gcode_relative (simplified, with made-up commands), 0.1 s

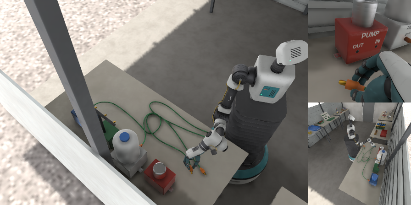R 555 -370 65, 50 2 -87, 26 -96 13, 12, tips 15 32 124, 24 59 125, 6 58 125, -10 43 56, -22 42 51. Base. Camera 1211 -401 1608, -56 -15 -81, -24 97 -2

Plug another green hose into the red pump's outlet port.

G91 G1 X-1.6 Y-6.3 Z0.8 A0.0 B0.2 C-4.9 S0.0
M100 (thumb) -0.1 -2.4 1.0
M100 (index) 0.5 2.1 0.3
M100 (middle) -0.2 1.4 0.5
